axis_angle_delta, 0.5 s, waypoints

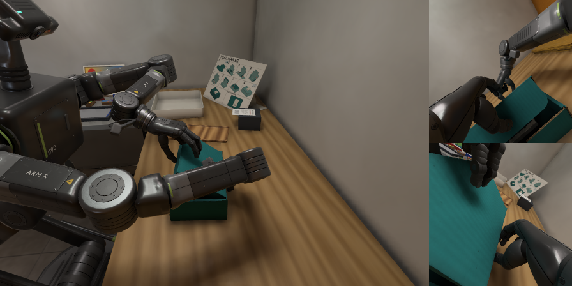R 615 -26 52, -14 17 -98, -1 99 17, 20, tips 15 29 124, 23 64 125, 6 65 125, -10 40 66, -21 39 59. L 481 -22 156, 41 -7 -91, -90 16 -42, 62, tips 15 -7 124, 23 -84 125, 6 -84 126, -10 -40 66, -22 -39 60. Base. Camera 573 -594 539, -1 86 -51, 100 0 -1

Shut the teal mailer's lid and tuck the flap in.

right position: -0.1 0.0 -0.1; rotation: -0.12 0.34 0.93 0.3; gripper: 2.0; thumb: 0.0 -0.1 0.0; index: 0.1 0.0 0.0; middle: 0.0 0.0 0.0; ring: 0.0 0.0 0.0; little: 0.0 0.0 0.0
left position: 0.2 0.0 -4.5; rotation: 0.37 0.93 -0.09 0.6; gripper: 5.0; thumb: -0.1 -0.6 0.1; index: 0.0 0.0 0.0; middle: 0.0 0.0 0.0; ring: 0.0 0.0 -0.1; little: 0.0 0.0 -0.1
base: 0.0 0.0 0.0
